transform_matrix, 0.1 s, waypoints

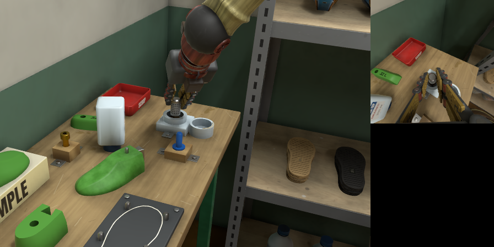R 569 -360 80, 13 -64 -76, -98 -20 0, 22. Camera 633 477 465, -9 -88 -47, -100 7 6
matrix: 0.150 -0.981 0.125 0.569 -0.745 -0.195 -0.638 -0.360 0.650 0.002 -0.760 0.080; gripper: 0.022

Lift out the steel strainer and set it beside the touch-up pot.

matrix: 0.151 -0.981 0.120 0.569 -0.753 -0.193 -0.629 -0.360 0.641 0.005 -0.768 0.131; gripper: 0.012
